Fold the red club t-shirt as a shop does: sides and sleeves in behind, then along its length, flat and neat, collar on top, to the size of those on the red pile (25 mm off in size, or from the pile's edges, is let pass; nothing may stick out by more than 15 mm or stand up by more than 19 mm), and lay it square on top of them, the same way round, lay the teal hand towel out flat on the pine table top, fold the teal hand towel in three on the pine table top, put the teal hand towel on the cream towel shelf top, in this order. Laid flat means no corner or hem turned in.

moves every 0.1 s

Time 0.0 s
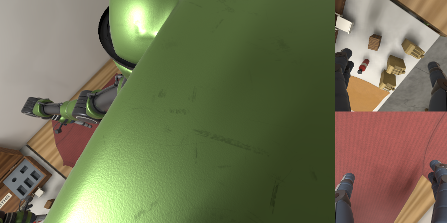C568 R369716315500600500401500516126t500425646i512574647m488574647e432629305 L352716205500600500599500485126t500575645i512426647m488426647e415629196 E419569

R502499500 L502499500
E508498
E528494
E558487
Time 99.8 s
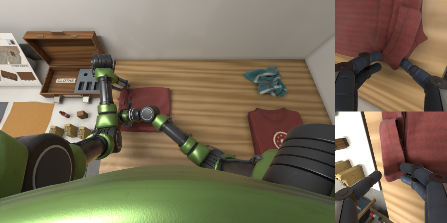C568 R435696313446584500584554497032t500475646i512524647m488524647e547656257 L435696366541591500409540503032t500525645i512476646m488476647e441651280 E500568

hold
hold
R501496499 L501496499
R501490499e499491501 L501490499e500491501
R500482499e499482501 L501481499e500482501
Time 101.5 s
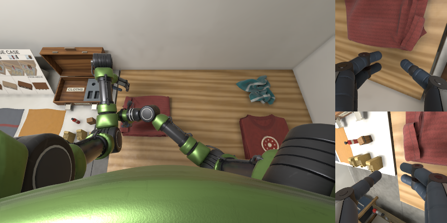C568 R436695313446584500584554497032t500475646i512524647m488524647e547657257 L435696366541591500409540503032t500525645i512476646m488476647e441652280 E500568

hold
R500499499
hold
hold
hold
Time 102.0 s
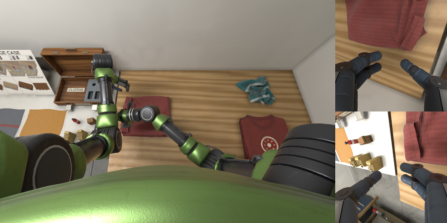C568 R435696313446584500584554497032t500475646i512524647m488524647e547656257 L435696366541591500409540503032t500525645i512476646m488476647e441651280 E500568

R505500499 L505500499
R510501499500500499500 L510502499
R518504498500500498500 L517504499
R523506498500500497500 L523506499500500501500
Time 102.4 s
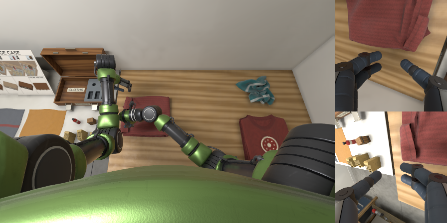C568 R439697313447585500585553497032t500475646i512524647m488524647e549656256 L439698366540591500409540503032t500525645i512476646m488476647e442651280 E500568

R528509498500500496500 L527508499
R530509498500500495500 L530509500500500502500
R532510498500500494500 L531510500500500503500
R532510498500500494500 L532510500500500503500
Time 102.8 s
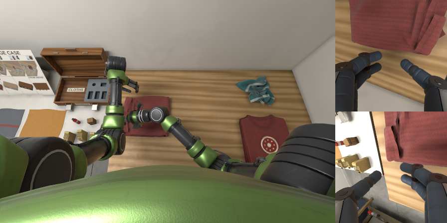C568 R450700313452588500588548497032t500475646i512524647m488524647e553656252 L449701366538593500407538503032t500525645i512476646m488476647e444651279 E500568

R532511498500500494500 L532510499500500503500
R532511498500500494500 L531511499500500503500
R532511498500500493500 L531511500500500504500
R531511498500500493500 L532511500500500505500
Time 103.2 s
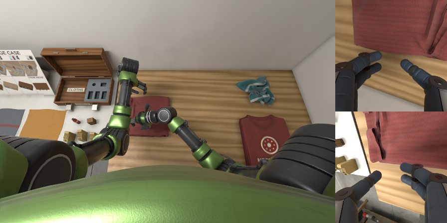C568 R461704313459591500591541497032t500475646i512524647m488524647e557656248 L460705367534594500406534503032t500525645i512476646m488476647e448651280 E500568

R532512498500500492500 L533510500500500506500
R532512498500500492500 L533510500500500506500
R533513498500500491500 L533511501500499507500
R532513498500500491500 L532511500500499507500
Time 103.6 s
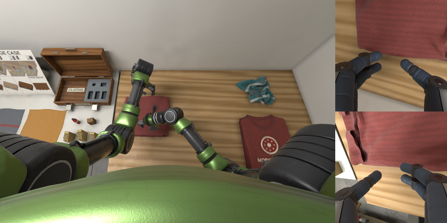C568 R472709312468595500595532497032t500475646i512524647m488524647e560656244 L471710367526597500403526503032t500525645i512476646m488476647e452650282 E500568

R531513498500500490500 L532512500500499508500
R530514498500500490500 L531512500500499508500
R528514498500500489500 L530514500500500509500
R526516498500500489500 L528514500500500509500
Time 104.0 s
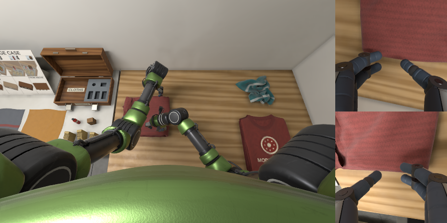C568 R483714312480598500598520497032t500475646i512524647m488524647e561656241 L482714367515599500401515502032t500525645i512476646m488476647e458648286 E500568

R523518498500500489500 L526517500500500508500
R521520498500500489500 L524519500501499508500
R517520498500500489500 L521520500501500508500
R513519499500500490500 L519520500500500507500
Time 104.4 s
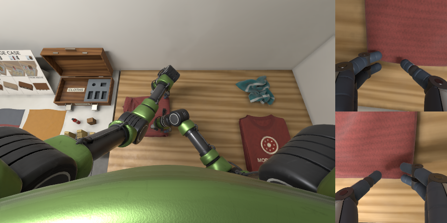C568 R491721312493600500600507497032t500475646i512524647m488524647e561656241 L490721368505600500400505502032t500525645i512476646m488476647e466644292 E500568

R509517499500500492500 L514517500500500506500
R506513499500500494500 L510513499500500504500
R503508499 L505507499
R501503499 L502503499500500501500
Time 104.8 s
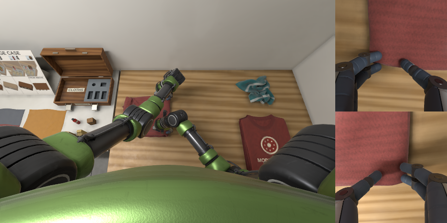C568 R493726311499600500600501497032t500475646i512524647m488524647e561656242 L493726368500600500400500502032t500525645i512476646m488476647e471639296 E500568

L500500499
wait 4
L499499499
L498499499
hold
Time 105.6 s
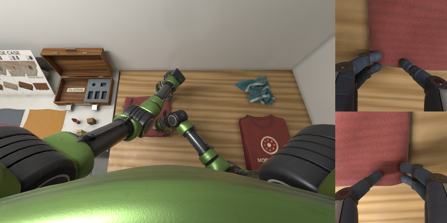C568 R493726312499600500600501497032t500475646i512524647m488524647e561656242 L493726368500600500400500502032t500525645i512476646m488476647e471639297 E500568

hold
hold
R500501499500500499500 L500501498
R499503498 L501503498
R499506498 L501506498
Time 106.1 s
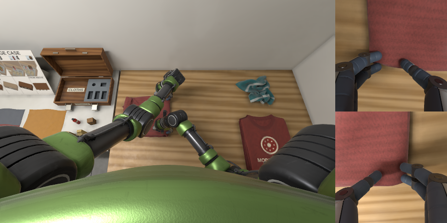C568 R493726311500600500600500497032t500475646i512524647m488524647e561656242 L493727368500600500400500502032t500525645i512476646m488476647e471639297 E500568

R499508498500500499500 L502507498
R499509498 L502508497500500499500
R499509498500500498500 L502508497
R499508498 L501508497
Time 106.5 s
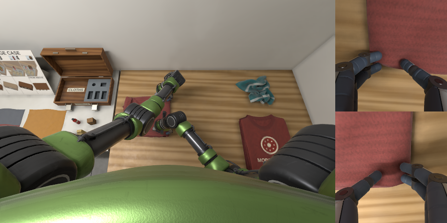C568 R493730311501600500600499497032t500475646i512524647m488524647e560656243 L494729367501600500400501502032t500525645i512476646m488476647e472638298 E500568

R499506498 L501506498i500500501
hold
hold
hold
Rm500499500
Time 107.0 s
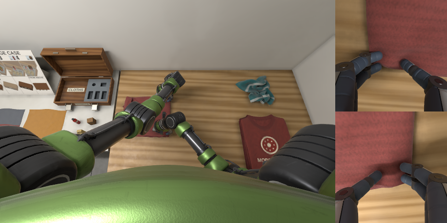C568 R493731311502600499600498497032t500475646i512524647m488524647e560656244 L494731367501600500400501502032t500525645i512477647m488476647e473637299 E500568

Rt500505500i500496500m500495500 Lt500496500i500504500m500504500
R498500499i500495500 L498500499t500495500i500505500m500505500
R497500499t500505500i500495500m500495500 L496500499t500495500i500505500m500505500
R495500499t500506500i500495500m500494500 L495500499t500495500i500505500m500505500
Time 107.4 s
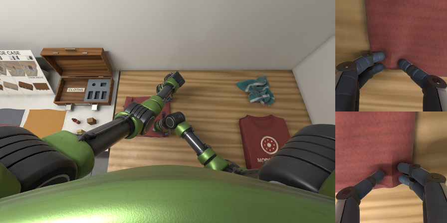C568 R492731311502600499600498497023t500480646i512519647m488520647e560656244 L493731367501600500400501502023t500521646i512481646m488480647e472637299 E500568

R495500499t500506500i500495500m500494500 L494500499t500495500i500505500m500505500
R494499500t500506500i500495500m500494500 L494500499t500495500i500505500m500505500
R495499500t500506500i500495500m500494500 L494500499t500494500i500505500m500506500
R496500500t500506500i500494500m500493500 Lt500494500i500505500m500506500
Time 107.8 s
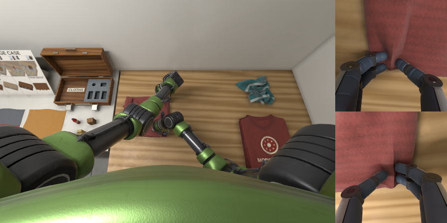C568 R490731311502600499600498497011t500486646i512514647m488515648e559656245 L492731367501600500400501502013t500515646i512485647m488486647e471638298 E500568

R497500499t500506500i500494500m500493499 L496500499t500494500i500506500m500506500
Rt500507500i500494500m500492499 Lt500494500i500506500m500506500
Rt500507499i500493499m500492499 Lt500494499i500506499m500507499
Rt500503499i500492499m500492499 Lt500493499i500507499m500507499
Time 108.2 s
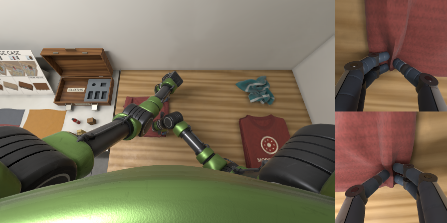C568 R490731311502600499600498497005t500489647i512511648m488511648e559656245 L491731367501600500400501502004t500511646i512489648m488491648e471639298 E500568

Rm500491498 Lt500498499i500507499m500507499
Rt500510496i500493497m500492497 Lt500498499i500507499m500508499
Rt500522489i500485492m500484492 Li500503499m500508499
Rt500532482i500478488m500477487 Lt500490496i500507496m500507496
Rt500533480i500475487m500475486 Lt500479490i500516493m500515492
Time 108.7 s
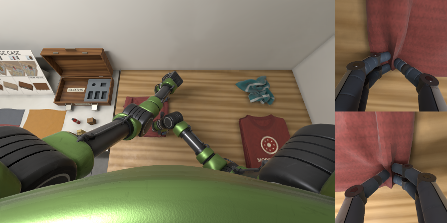C568 R490731311502600499600498497002t500490647i512509647m488508648e559656245 L491731367501600500400501502002t500512646i512492647m488494648e471639298 E500568

Ri500476487 Lt500470483i500523488m500522487
Lt500469481i500525487m500525486
Li500524487
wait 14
R498498499501500502500 L498496499
R496494499501500504500 L495492499
R493489499500500504500 L491487499501499499500
